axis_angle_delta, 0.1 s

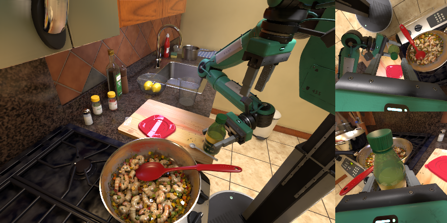R 361 -179 166, 95 -6 -30, -6 -100 0, 60. L 321 -138 374, 0 0 -100, 99 13 0, 53. Camera 691 108 558, -38 -71 -59, -91 41 8

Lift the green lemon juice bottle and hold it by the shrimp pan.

right position: -1.9 2.9 0.3; rotation: 0.47 -0.07 0.88 1.1; gripper: 5.0
left position: -0.1 0.0 -2.1; rotation: 0.01 0.01 -1.00 6.0
